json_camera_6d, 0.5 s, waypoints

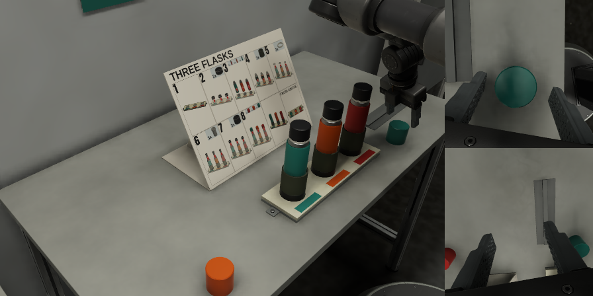R 510 -391 1261, 0 81 58, 79 36 -50, 56. L 496 -88 1165, 29 66 69, 52 50 -69, 72. Base. Camera 687, 0 -81 -58
{"right": {"position": [0.510, -0.391, 1.261], "rotation": [0.613, -0.460, 0.642, 0.790, 0.357, -0.499], "gripper": 0.056}, "left": {"position": [0.496, -0.088, 1.165], "rotation": [0.802, -0.563, 0.201, 0.522, 0.495, -0.695], "gripper": 0.072}, "base": [0.000, 0.000, 0.000]}

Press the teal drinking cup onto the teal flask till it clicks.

{"right": {"position": [0.510, -0.391, 1.261], "rotation": [0.614, -0.461, 0.641, 0.790, 0.356, -0.500], "gripper": 0.056}, "left": {"position": [0.495, -0.051, 1.193], "rotation": [0.802, -0.563, 0.201, 0.522, 0.496, -0.694], "gripper": 0.072}, "base": [0.000, 0.000, -0.001]}
